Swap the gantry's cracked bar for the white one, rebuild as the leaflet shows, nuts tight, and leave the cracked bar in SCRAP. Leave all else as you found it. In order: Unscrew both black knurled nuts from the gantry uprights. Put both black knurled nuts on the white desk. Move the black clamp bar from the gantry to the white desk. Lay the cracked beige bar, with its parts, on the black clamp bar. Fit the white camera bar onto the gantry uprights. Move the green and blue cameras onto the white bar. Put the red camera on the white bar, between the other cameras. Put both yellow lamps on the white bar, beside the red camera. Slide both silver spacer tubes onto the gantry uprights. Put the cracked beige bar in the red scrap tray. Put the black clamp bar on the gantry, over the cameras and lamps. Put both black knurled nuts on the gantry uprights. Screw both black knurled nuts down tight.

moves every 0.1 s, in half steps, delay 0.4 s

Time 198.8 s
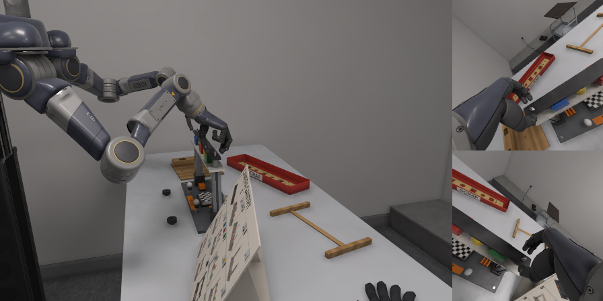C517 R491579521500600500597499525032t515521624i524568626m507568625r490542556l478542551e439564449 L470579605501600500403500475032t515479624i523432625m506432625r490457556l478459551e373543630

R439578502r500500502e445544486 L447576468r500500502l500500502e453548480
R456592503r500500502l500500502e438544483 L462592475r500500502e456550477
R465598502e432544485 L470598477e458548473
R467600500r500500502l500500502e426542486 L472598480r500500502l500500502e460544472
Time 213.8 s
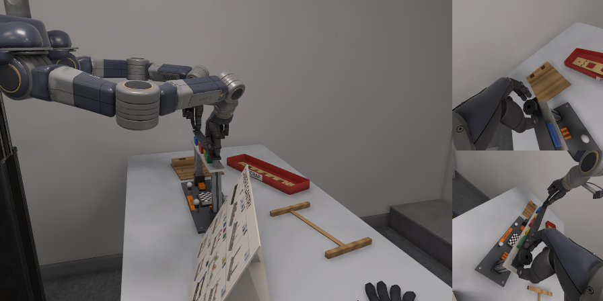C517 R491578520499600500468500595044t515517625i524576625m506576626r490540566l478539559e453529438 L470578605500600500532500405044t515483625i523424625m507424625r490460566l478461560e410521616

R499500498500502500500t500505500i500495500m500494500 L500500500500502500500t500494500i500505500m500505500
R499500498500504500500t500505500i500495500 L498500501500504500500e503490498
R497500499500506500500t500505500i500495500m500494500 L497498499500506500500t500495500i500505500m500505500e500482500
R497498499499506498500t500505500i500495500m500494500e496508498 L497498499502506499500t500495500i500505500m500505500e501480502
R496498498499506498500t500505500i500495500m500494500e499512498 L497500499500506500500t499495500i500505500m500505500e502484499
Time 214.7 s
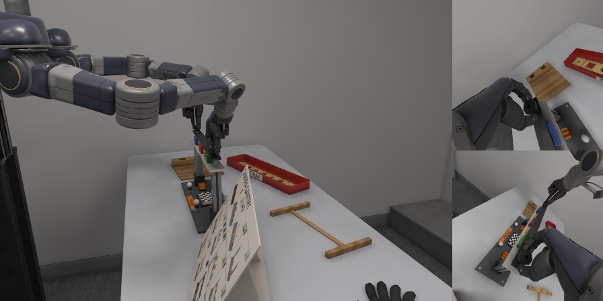C517 R492578520500600500470500595031t515523625i524569625m506569626r490540566l478539559e453529438 L470578605500600500530500405031t516477625i523430625m507430625r490460566l478461560e411518615

R499498498502538499500 L497498499500538500500t501480495i499508498m499507497l501500497
R496498498500556500500t501514496i499494498m500491497r500500497 L497498499500558500500t500482495m499508497r500500497l501500497
R497498499500574500500t502513497r500500497l501500498 L497498499499574498500r500500497
R497498499502580499500t502514497i499493499l501501498e488466464 L497498499499580498500i499509498l500500498
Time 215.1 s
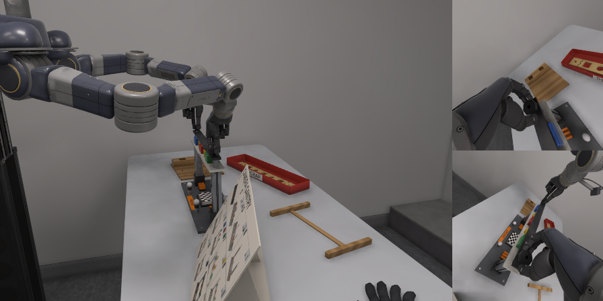C517 R491578520500600499474500597030t515523625i524567626m506568626r490540566l478539559e453530436 L470578605499600500525500403030t516477625i524432626m506432626r490460566l478461560e410514616

R497498499502578499500r500500497l500501498e493466476 L498498501500578500500r500500497l500500498
R497498499500576500500r500500497l500500498 L498496501500574500500
R497498499501578502500t502513497l500500498 L498496501500574500500r500499497l500499498
R497500499500580500500r500501497l500500498 L500498500499578498500e433496533
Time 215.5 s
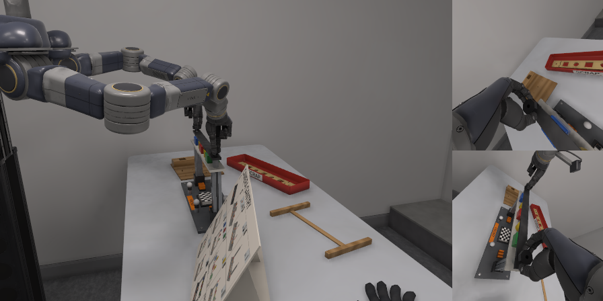C517 R492578520500600500516500599027t515525624i524567625m507568626r490540562l479539556e449529428 L470579605499600500483500401028t516474624i524432625m506431625r490460562l479461556e403511622

R499498498500580500500 L498498501499580498500
R500498500500578500500t502515497l500501499 L497498499499578498500r499499498l500499498e444498520
R500498500502578499500t502514497i499494498r499501499l500501499 L500498500500574500500
R499498498502576499500 L500498500500572500500
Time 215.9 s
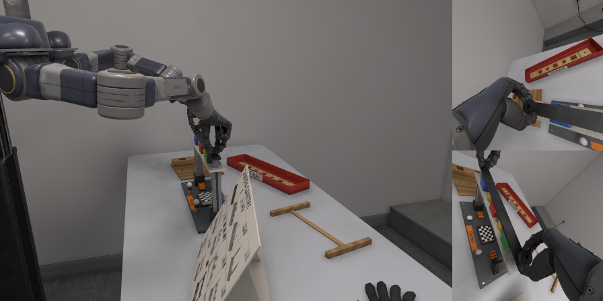C517 R491578520500600500567500574027t515525624i524566626m507568626r491540559l479540553e449521425 L470579605499600501432500426028t516475624i524432625m506432625r491460559l479461554e389509630

R499498498500570500500t502516496i499493498m499491497r499501499l500501499 L500498500499570498500t499483496r500498499l500499499
R497498499500566500500t502514497i499494499r500501499 L500496500499566498500
R497498499500566500500t502515496r500502499e515506569 L500496500499566498500
R499498498500570500500t502514497 L502498499499570498500e502568499
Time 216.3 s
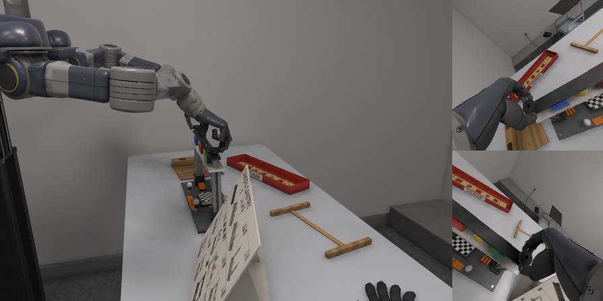C517 R491578520500600500597499525027t515525625i524566626m507567626r490541557l479541552e453521435 L470579605499600501403499476028t516475624i524432625m506432625r490459557l478459552e377508635

R499498498500572500500i499494498m500492497 L501496497500572500500e515594490
R497498499500576500500 L499498498500576500500e536598478
R496500498500588500500e503484584 L498498497498588501500
R498500497500596500500t502515496i499493498m500491497e501456588 L497498495499598503500
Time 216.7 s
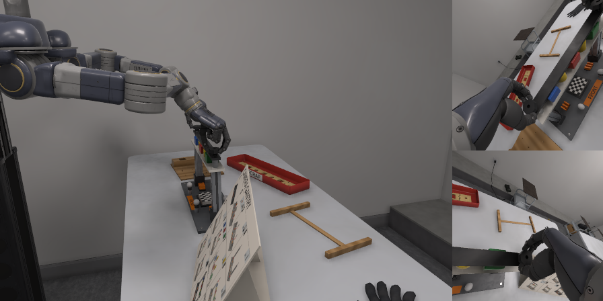C517 R491579520501600501596500474027t515525625i524566626m506567626r490542556l478542551e457523448 L470579605500600501404500526028t516475624i524432625m506432625r490457556l478458551e372514636

R498498497500590500500t502514497i499494499e496452582 L498498494500594500500
R498498497500576500500e492468563 L499498496500580500500
R498498497502554499500 L497498495498556501500
R498498497502534499500 L497498495499534503500
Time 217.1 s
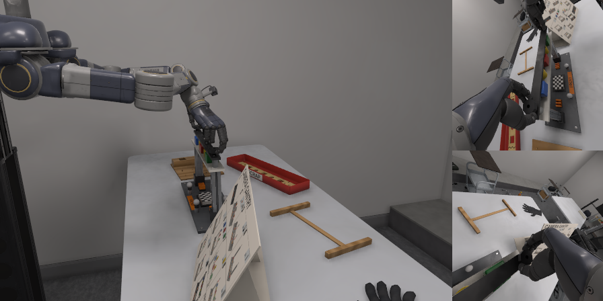C517 R491579520501600500565500424027t515525625i524566625m506567626r490543556l478542551e458523465 L470579605501600501434500575028t515475624i524432625m506432625r490457556l478458551e378530633

R498498497500516500500 L497498495501516502500
hold
Lt500488497i499506498m501505499
hold
